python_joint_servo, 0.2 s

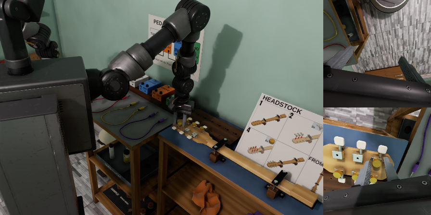R joints -18 127 -54 126 -11 0 151, 206 -588 91, 0 0 -100, 64 77 0, 31. L joints 129 -14 -128 98 -37 32 -156, 454 -52 211, 0 0 -100, 0 100 0, 110. Torso joints 777. Base. Camera -745 -138 829, 79 -30 -53, -33 -94 3
right.servo_j([-0.321, 2.222, -0.937, 2.202, -0.196, -0.008, 2.643])
right.gripper.move(0.031)
left.servo_j([2.258, -0.248, -2.236, 1.710, -0.646, 0.555, -2.718])
left.gripper.move(0.110)
torso.move(0.777)
base.move(0.000, 0.000, 0.000)

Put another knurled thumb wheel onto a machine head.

right.servo_j([-0.324, 2.256, -0.951, 2.208, -0.170, 0.014, 2.492])
left.servo_j([2.260, -0.247, -2.235, 1.711, -0.646, 0.556, -2.718])
torso.move(0.776)
